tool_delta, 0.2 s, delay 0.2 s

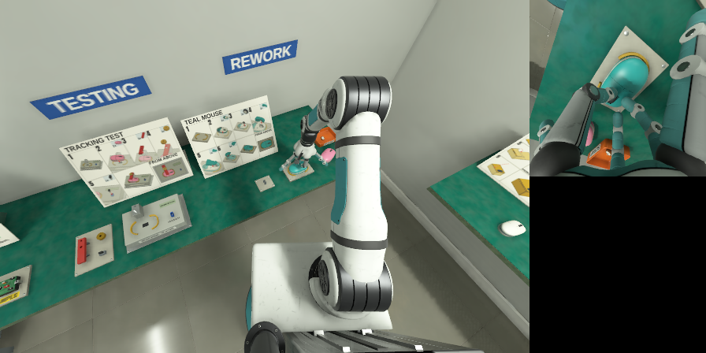R 186 814 614, 0 100 0, -13 0 99, 27, tips 0 -14 146, 113 -37 129, 8 11 146, -21 30 146, -113 -37 129. Base. Camera 871, 0 84 55, 100 0 0

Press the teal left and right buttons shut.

R500499499500500500501t500499502i499500500m501500502r500500500l500500500 B500500500
